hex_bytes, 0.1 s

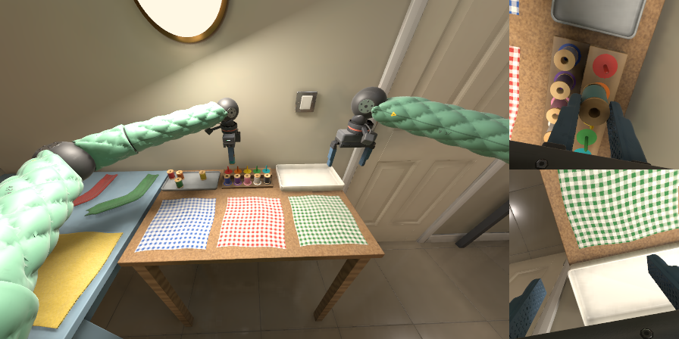R 334 341 519, 0 100 0, -100 0 -4, 110. L -105 403 668, 0 100 0, -3 0 100, 29. Base. Camera 535, 0 58 81, 100 0 0

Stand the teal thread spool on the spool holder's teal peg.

80080080080080080000072280F7F5800800800CA9800800800
